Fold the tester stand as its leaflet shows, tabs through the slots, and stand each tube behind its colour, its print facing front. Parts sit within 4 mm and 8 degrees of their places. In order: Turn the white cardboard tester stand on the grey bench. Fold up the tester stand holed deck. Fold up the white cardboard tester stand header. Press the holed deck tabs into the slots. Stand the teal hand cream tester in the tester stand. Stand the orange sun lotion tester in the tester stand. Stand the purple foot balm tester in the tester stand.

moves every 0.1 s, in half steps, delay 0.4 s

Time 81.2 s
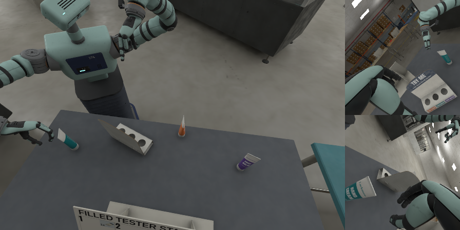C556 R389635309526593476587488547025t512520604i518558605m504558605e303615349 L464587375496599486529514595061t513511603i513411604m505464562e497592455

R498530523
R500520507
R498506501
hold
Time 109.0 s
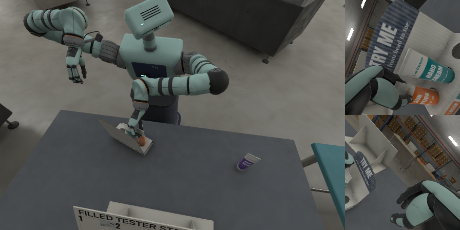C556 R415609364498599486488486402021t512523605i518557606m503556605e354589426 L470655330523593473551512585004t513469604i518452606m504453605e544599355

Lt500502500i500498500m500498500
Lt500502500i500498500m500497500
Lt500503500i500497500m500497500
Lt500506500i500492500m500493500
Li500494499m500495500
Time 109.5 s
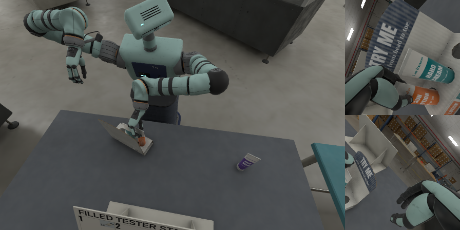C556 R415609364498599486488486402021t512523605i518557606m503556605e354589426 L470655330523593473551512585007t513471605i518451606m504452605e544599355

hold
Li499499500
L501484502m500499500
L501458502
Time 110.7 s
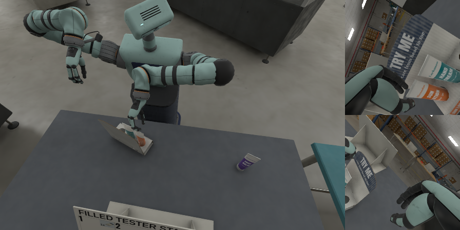C556 R415609364498599486488486402021t512523605i518557606m503556605e354589426 L473641333523594474550512586021t513478604i518444606m504444605e549591360

L585476489505478518500
L583476490505476518500
L575478491503480517500
L562482494502484515500
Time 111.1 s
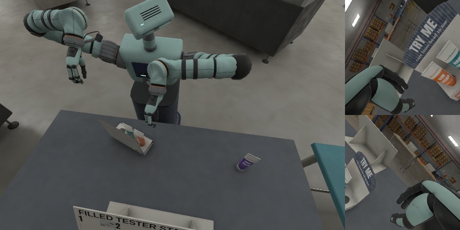C556 R415609364498599486488486402021t512523605i518557606m503556605e354589426 L489635332514597481536513592021t513478604i518444606m504444605e567592368

L542486495502488511500
L518492498
R498498501
hold
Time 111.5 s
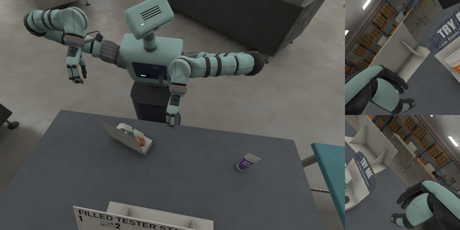C556 R415609364498599486488486402021t512523605i518557606m503556605e354589426 L507630330502599485519514597021t513478604i518444606m504444605e583596379

hold
hold
hold
B500506502
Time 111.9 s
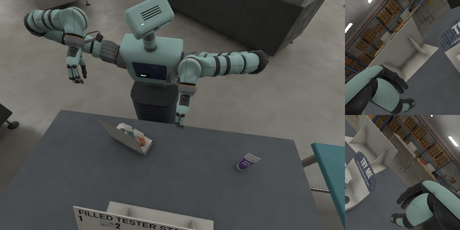C556 R415609364498599486488486402021t512523605i518557606m503556605e354589426 L512629329498599486513514598021t513478604i518444606m504444605e587597383

B500515506
B500525511
B500535516
B499545519
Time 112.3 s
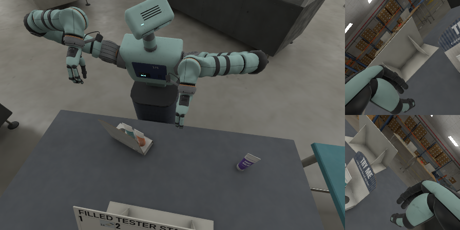C556 R415609364498599486488486402021t512523605i518557606m503556605e354589426 L512629329498599486513514598021t513478604i518444606m504444605e586597382

B499552522
B499558525
B499562527
B499565528
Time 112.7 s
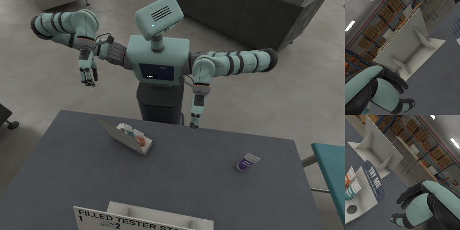C556 R431609360499599486491486401021t512523605i518557606m503556605e366588421 L529629329499599486509514599021t513478604i518444606m504444605e599597385

B499566529
B498566529
B498564527
B499559525
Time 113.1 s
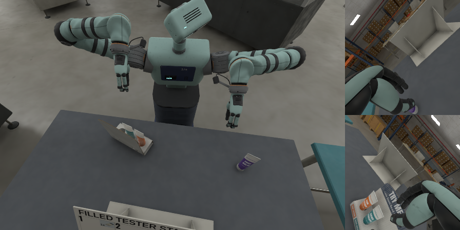C556 R465609354500599486499486401021t512523605i518557606m503556605e393589410 L565629331500599486501514599021t513478604i518444606m504444605e629597392

B499553523
B499546520
B500537516
B500527512
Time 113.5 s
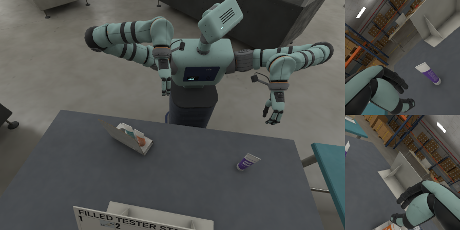C556 R503609351501599486508486401021t512523605i518557606m503556605e426589401 L605629336501599486493514599021t513478604i518444606m504444605e662597403

B500517508
B500507503
hold
hold
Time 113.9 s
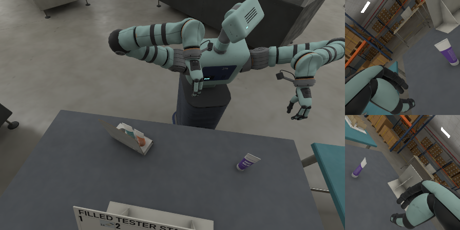C556 R528609351501599486513486402021t512523605i518557606m503556605e450589396 L630629342501599486487514598021t513478604i518444606m504444605e686597412

hold
hold
hold
hold
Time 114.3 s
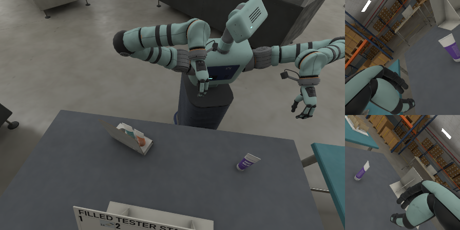C556 R530609351502599486514486402021t512523605i518557606m503556605e455589395 L633629343502599486486514598021t513478604i518444606m504444605e691597414

hold
hold
R508492495501488502500t501498500i500501500m500502500
R518488487502476503500
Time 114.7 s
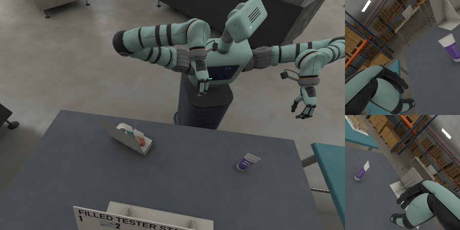C556 R531609351502599486514486402021t512523605i518557606m503556605e455589395 L633629343502599486486514598021t513478604i518444606m504444605e691597414

R524486482503470505500
R526484481503466505500
R526482481503466505500
R526484481502466506500
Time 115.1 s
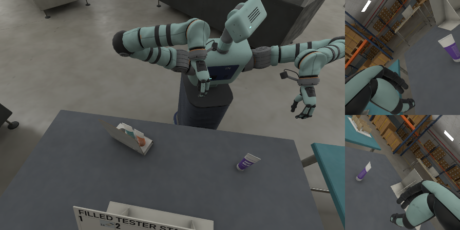C556 R532608350502599487520487403022t512522605i518557606m503557605e456589394 L633629343502599486486514598021t513478604i518444606m504444605e691597414

R526484481502464506500
R526484481502466506500
R527482478499466506500
R528484480499466506500
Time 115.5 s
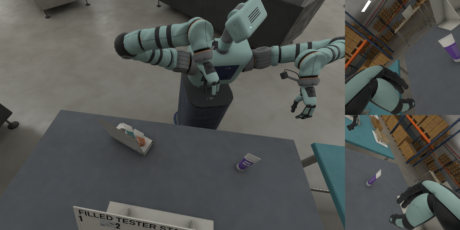C556 R537606346500600490541491409024t513521605i518558606m503558605e458588390 L633629343502599486486514598021t513478604i518444606m504444605e691597414

R526484481500466507500
R526484481500466507500
R526484481499464506500
R526484481499466506500
